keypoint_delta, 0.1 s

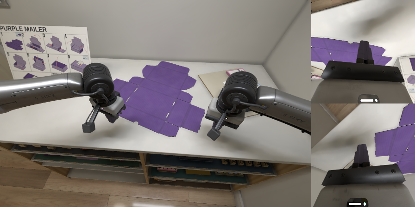R 210 425 249, 0 100 0, -90 0 44, 0. L -153 424 285, 0 100 0, -90 0 44, 0. Base. Head 4 51. Camera 525, 0 77 63, 100 0 0

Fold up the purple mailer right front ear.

R500500500500500500500500500 L500500500496500502504499498 B500502500
